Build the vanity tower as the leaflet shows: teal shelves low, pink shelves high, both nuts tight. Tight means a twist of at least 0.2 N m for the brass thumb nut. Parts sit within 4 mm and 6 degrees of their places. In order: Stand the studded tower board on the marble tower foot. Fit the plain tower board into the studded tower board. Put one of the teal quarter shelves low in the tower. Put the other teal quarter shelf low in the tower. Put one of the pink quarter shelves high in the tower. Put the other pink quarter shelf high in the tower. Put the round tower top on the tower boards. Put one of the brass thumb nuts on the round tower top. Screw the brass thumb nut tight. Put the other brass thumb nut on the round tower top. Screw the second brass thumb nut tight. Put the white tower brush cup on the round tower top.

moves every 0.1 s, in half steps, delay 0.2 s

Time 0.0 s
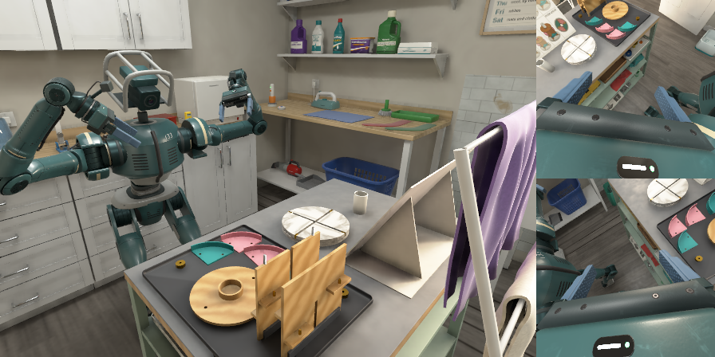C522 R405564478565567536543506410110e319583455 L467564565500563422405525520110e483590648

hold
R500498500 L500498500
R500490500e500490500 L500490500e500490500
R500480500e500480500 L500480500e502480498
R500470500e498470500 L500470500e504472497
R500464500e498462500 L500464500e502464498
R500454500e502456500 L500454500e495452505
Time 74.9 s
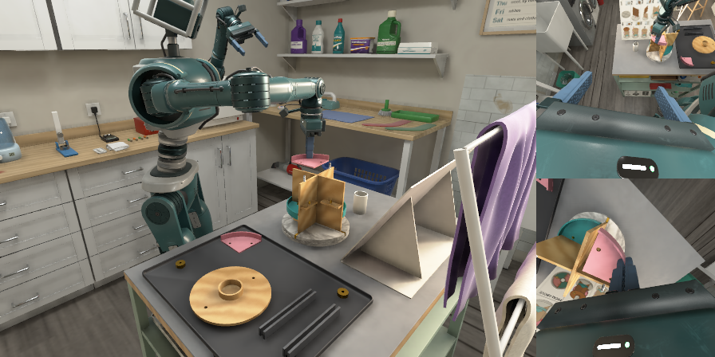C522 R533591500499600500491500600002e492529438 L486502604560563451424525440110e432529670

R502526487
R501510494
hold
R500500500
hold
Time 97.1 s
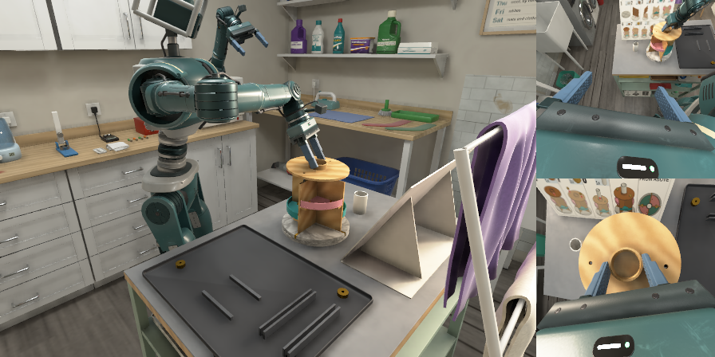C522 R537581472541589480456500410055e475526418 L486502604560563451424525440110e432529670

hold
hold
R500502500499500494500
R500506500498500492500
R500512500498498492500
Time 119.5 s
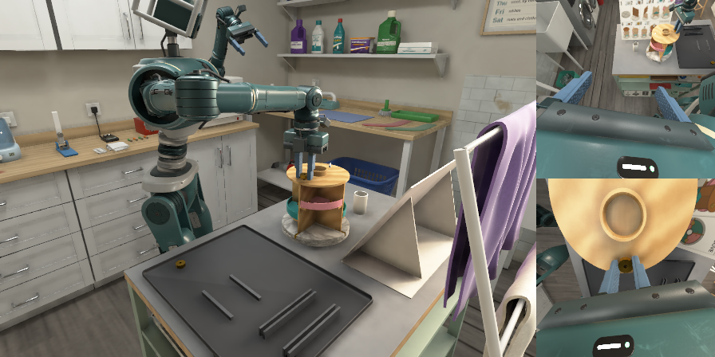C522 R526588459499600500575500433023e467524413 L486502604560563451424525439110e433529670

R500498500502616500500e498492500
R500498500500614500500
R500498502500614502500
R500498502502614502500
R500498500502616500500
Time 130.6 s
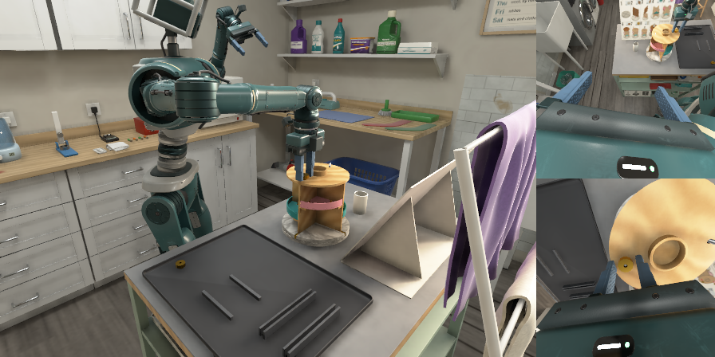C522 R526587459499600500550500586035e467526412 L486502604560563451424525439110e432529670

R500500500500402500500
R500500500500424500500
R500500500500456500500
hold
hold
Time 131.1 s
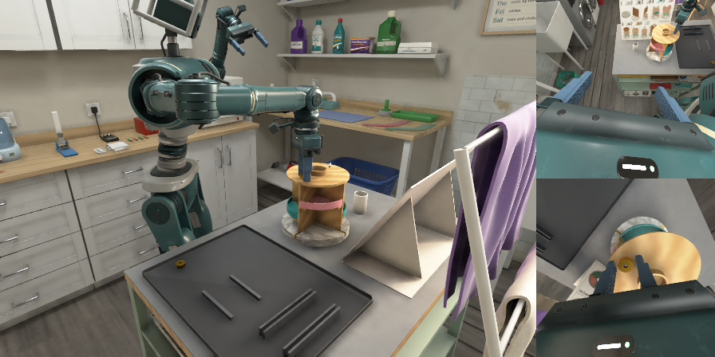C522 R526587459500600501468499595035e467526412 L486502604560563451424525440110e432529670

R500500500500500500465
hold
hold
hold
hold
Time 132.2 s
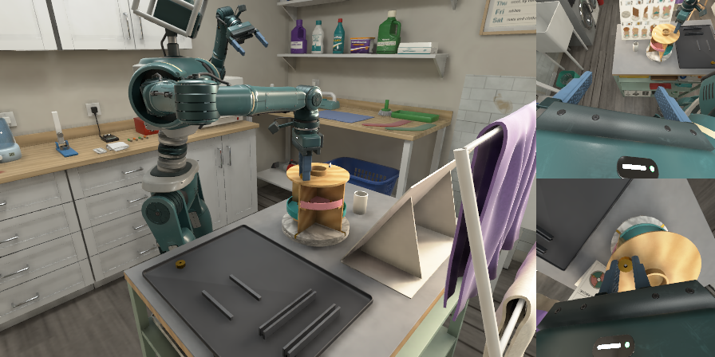C522 R526587459500600500494500600023e467526412 L486502604560563451424525440110e433529670

R500500500500614502500e500496500
R500500500500614500500
R500500500500614500500
R500500500500614500500e500494502
R500500500502616502500
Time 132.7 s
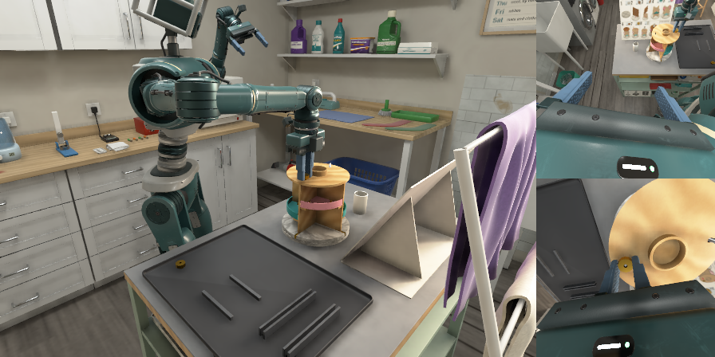C522 R526587459500600500582500558023e467526412 L486502604560563451424525439110e433529670

R500500500502616500500
R500500500500614500500
R500500500500614500500
R500500500500616500500e500494500
R500500500500616502500
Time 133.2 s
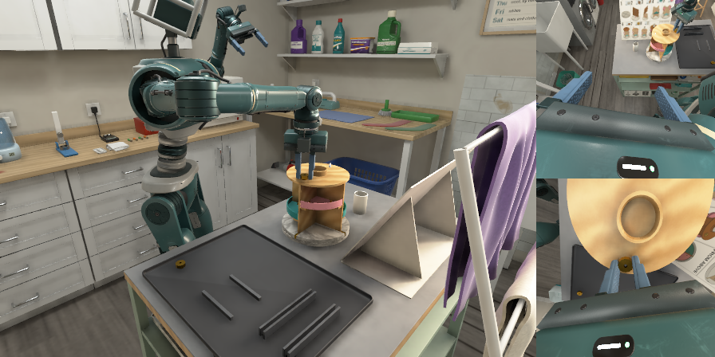C522 R526587459499600500591501459023e467525412 L486502604560563451424525440110e431528670

R500500500502614502500
R498500500502614500500
R498500502500614500500e498496498
R500500500500616502500
R500500500502616502500
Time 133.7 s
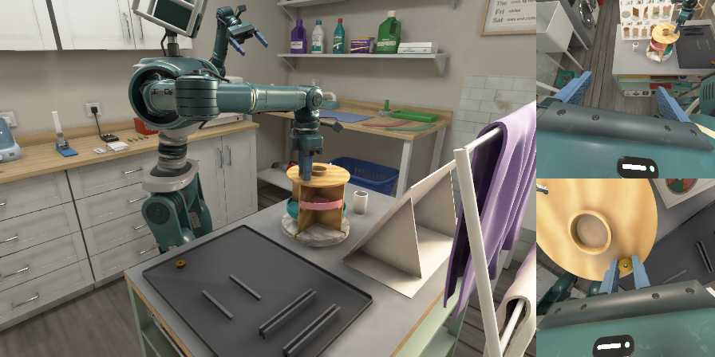C522 R526587459500600500511500401023e467524412 L486502604560563451424525440110e433529670

R500500500502616502500e498492500
R498500502500614500500
R500500500500614500500
R500500500502614502500
R500498500502614502500
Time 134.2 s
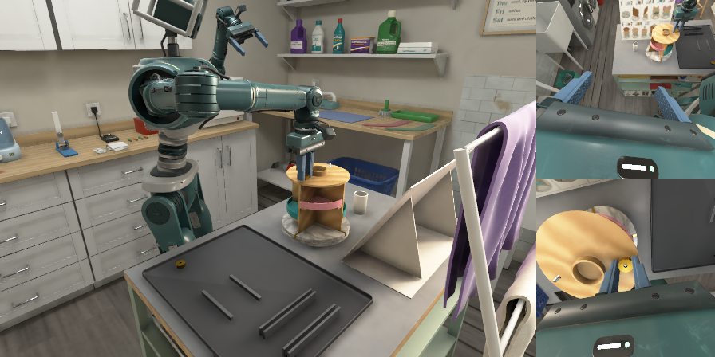C522 R526588459500600500419500441023e467523413 L486502604560563451424525440110e432529670

R500498500500612500500e500496500
R500498500500598500500
R500498500500576500514
R500498500500544500512
hold
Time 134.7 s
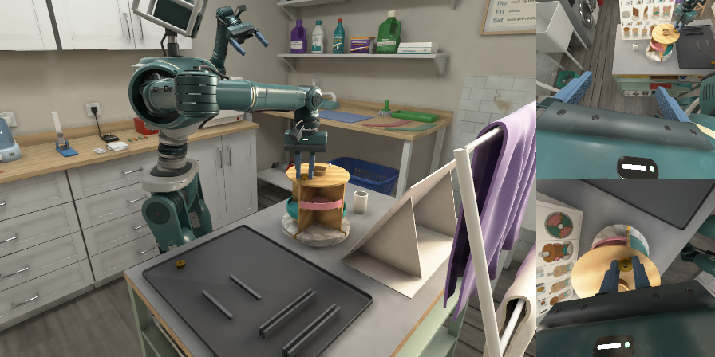C522 R526588459500600500405500532023e467523413 L486502604560563451424525439110e433529670

hold
R500502500500496500500
R500502500500472500500
R500500500500442500500e500494502
R500500500500414500500
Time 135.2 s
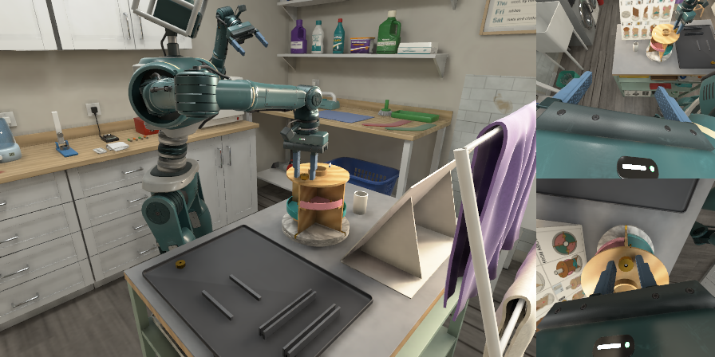C522 R526587459500600500409500541035e467523413 L486502604560563451424525440110e433529670

R500498500500396500500
R500500500500388500500
R500500500500386498500
R500502500500386498500e500500500
R500500500500384500500
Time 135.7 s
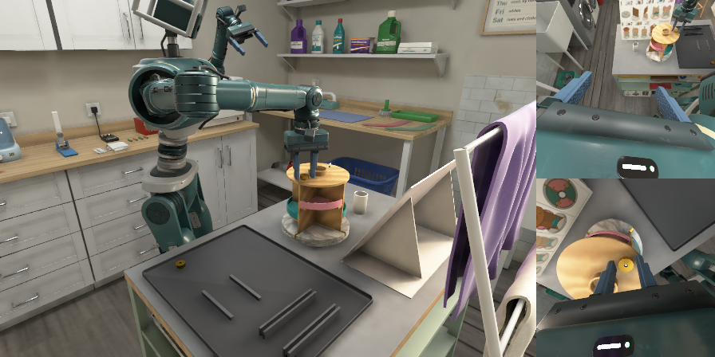C522 R526587459499600500409500458035e467524413 L486502604560563451424525440110e432529670

R500498500500384500500
R500500500500386500500
R500500500500386498500
R500500500500386498500e500500500
R500500500500384500500
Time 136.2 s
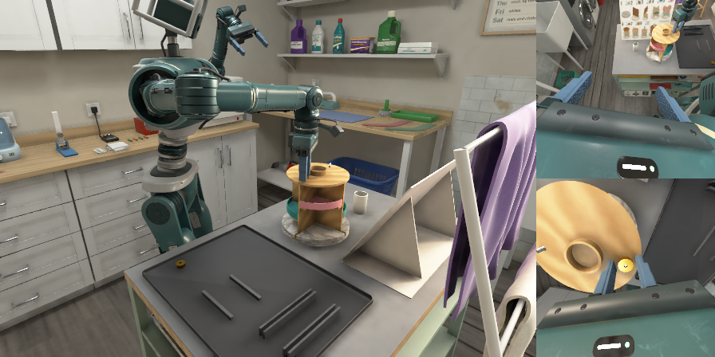C522 R526587459499600500491500400035e467525413 L486502604560563451424525440110e432529670

R500500500500384500500
R500502500500386500500e500500500
R500500500500386498500
R500498500500386498500
R500500500500386500500
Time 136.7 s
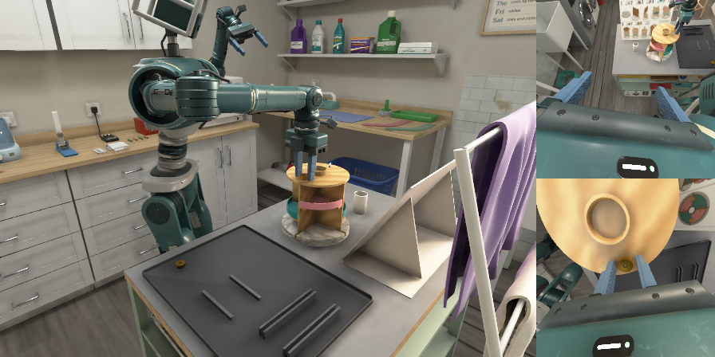C522 R526588459499600500581501442035e467525413 L486502604560563451424525440110e432529670

R500500500500386500500e500500500
R500500500500384500500
R500500500500386500500
R500500498500386500500
R500500498500386498500e498500498
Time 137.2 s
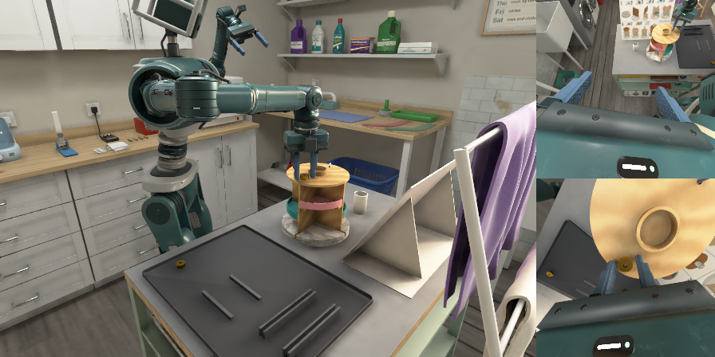C522 R526587459499600500591500541035e467526412 L486502604560563451424525439110e432529670

R500500500500384498500
R500500502500384500500
R500502500500388500500
R500500500500404500500e500498500
R500500500500424500500 Le494498499
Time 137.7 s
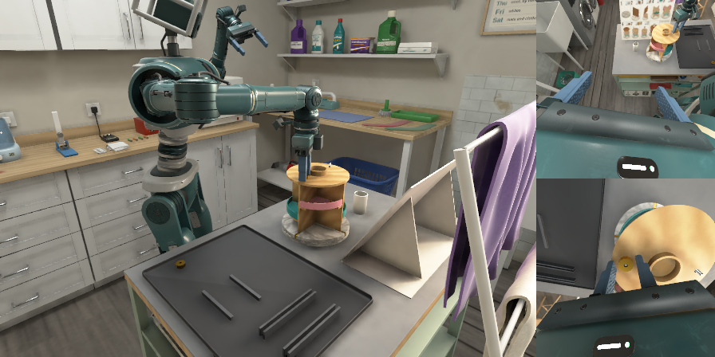C522 R526587459500600500511500599035e467526412 L486502604560563451424525439110e433529670

R500500502500456500500
R500500500500484500500
hold
R500500500500500500465
R500500500
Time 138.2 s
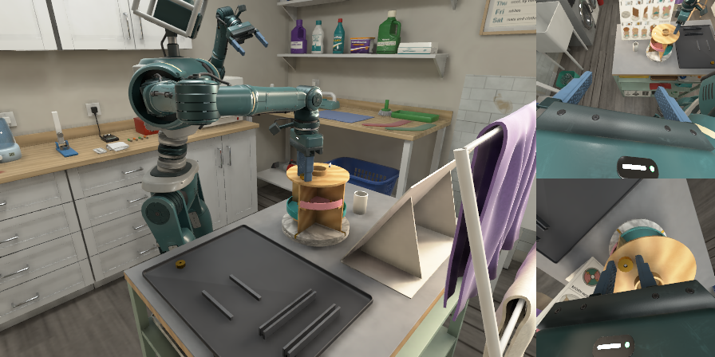C522 R526587459499600501465499594035e467526412 L486502604560563451424525440110e432529670

hold
hold
hold
hold
R500500500500528500500
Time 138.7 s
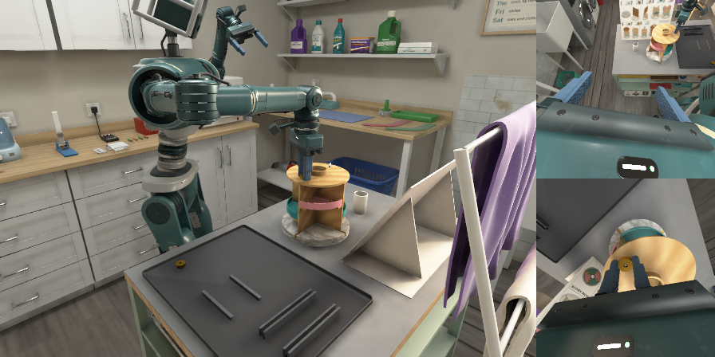C522 R526587459499600501465499594023e467526412 L486502604560563451424525440110e432529670

R500500500500558500500
R500500500500582500500e500490502
R500500500500598500500
R500500500500606500500
R500500500500608502500
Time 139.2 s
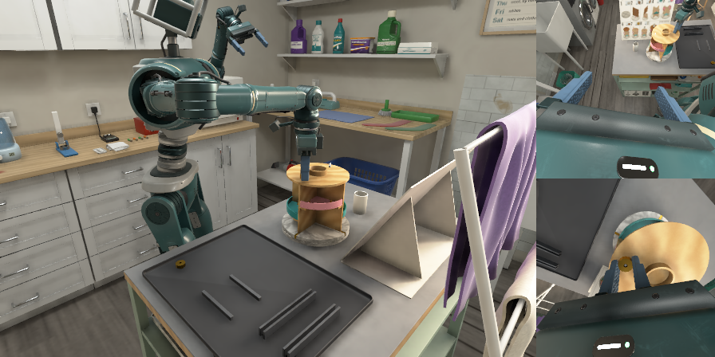C522 R526587459500600500519500598023e467525412 L486502604560563451424525440110e431528670

R500500500500610502500
R500500500500610502500
R500500500500608500500e500494500
R500500500500608500500
R500500500500608500500
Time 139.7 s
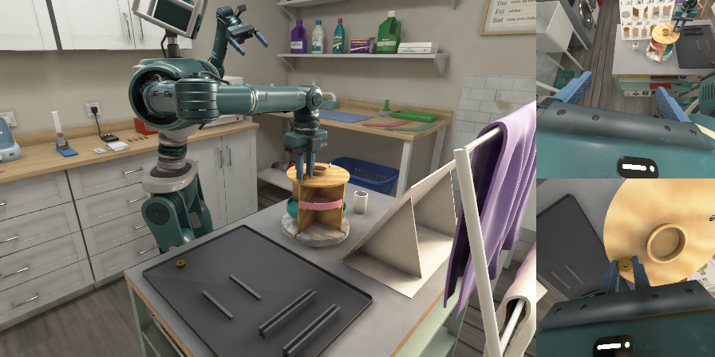C522 R526587459500600500593500538023e467525412 L486502604560563451424525440110e432529670

R500500500500608502500
R500500500500610502500e500496500
R500500500500608500500
R500500502500608500500
R500500500502610500500
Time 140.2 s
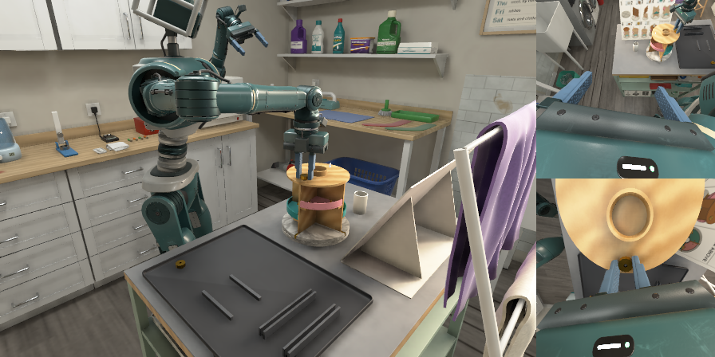C522 R526588459499600500583500444023e467525412 L486502604560563451424525439110e433529670

R500500500502610500500e498494500
R500498500502610502500
R500498502500608502500
R500500502500608502500
R500500500500610500500
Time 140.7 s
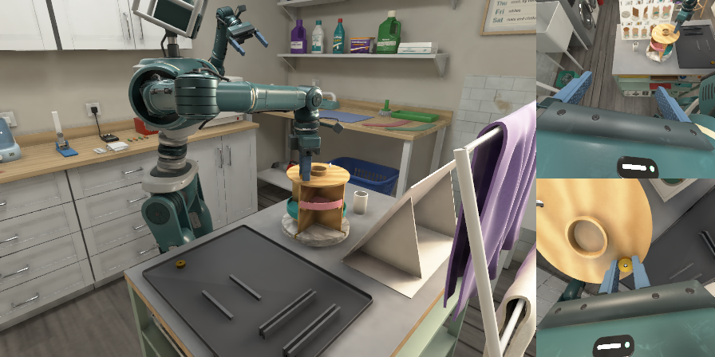C522 R526587459499600500499500400023e467524413 L486502604560563451424525440110e431528670

R500500500502610500500e498496498
R500500500502610500500
R500500500500610502500
R500500500500594502500e500492502
R500500500500574500500
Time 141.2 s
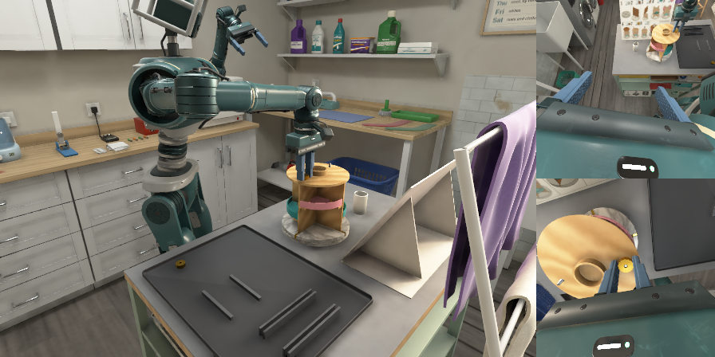C522 R526587459500600501417500445025e467524412 L486502604560563451424525439110e433529670

R500498500500544500500
hold
hold
hold
hold
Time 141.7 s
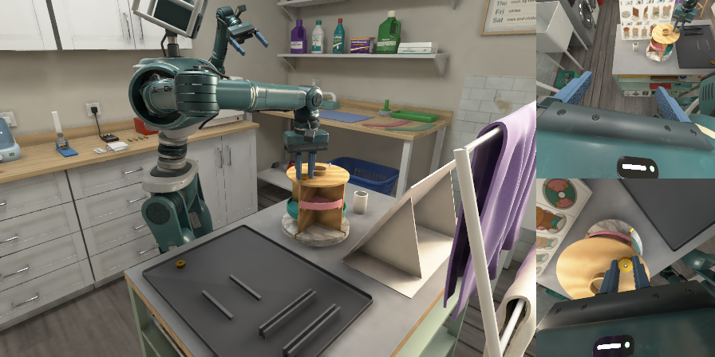C522 R526587459499600501403500477023e467523413 L486502604560563451424525440110e432529670

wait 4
R500498500500520500500
R500498500500544500500
R500498500500566500500
R500498500500578500500
R500498500500572500500
R500498500500558500500
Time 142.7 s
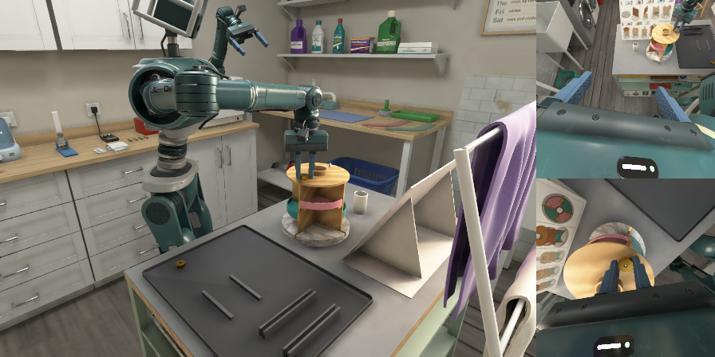C522 R526587459500600500401500511025e467523413 L486502604560563451424525440110e432529670

R500500500500534500500
hold
hold
hold
hold
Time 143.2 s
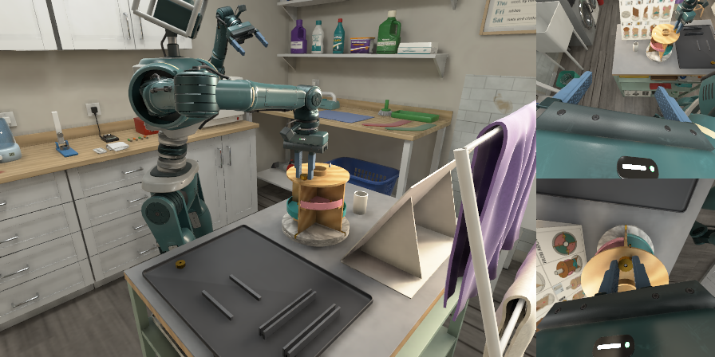C522 R526587459500600500410500544024e467523413 L486502604560563451424525440110e432529670

hold
hold
R500502500
hold
hold
R500502500500500500515
R500502500500500500512
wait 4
R500490500
R498478500500498500500
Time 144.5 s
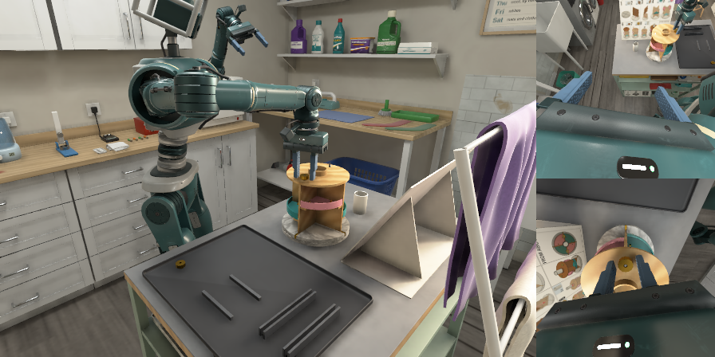C522 R526588459500600500410500544036e467523413 L486502604560563451424525440110e432529670

R493468497500492500500
R487466495500480500500
R471482486500458500500e472492485
R457504478500436500500
R446522474500420500500
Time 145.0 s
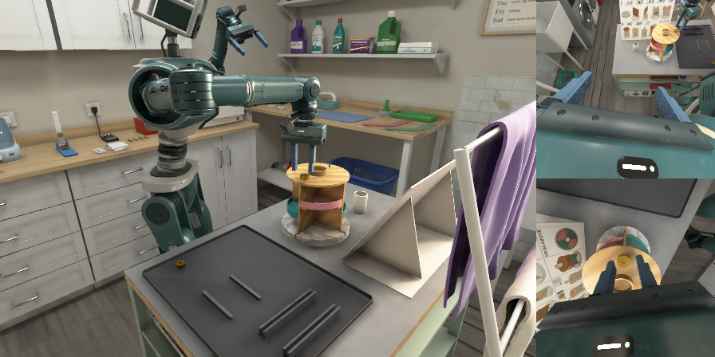C522 R523581458500600500404500529036e463521411 L486502604560563451424525439110e432529670

R441532473500412500500
R439534472500410498500
R439534472500410500500
R439532472498410500500
R439534472498408500500
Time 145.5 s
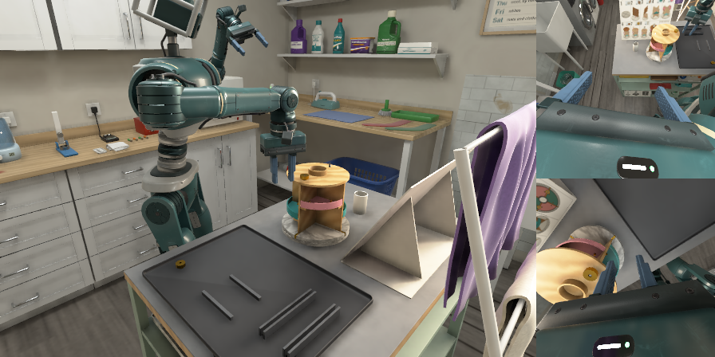C522 R507588451500600501412501453036e448527404 L486502604560563451424525440110e432529670

R439534472500408500500
R439532472500410500500
R439532472500410500500
R439534472500408500500
R439534472498408500500e421518502
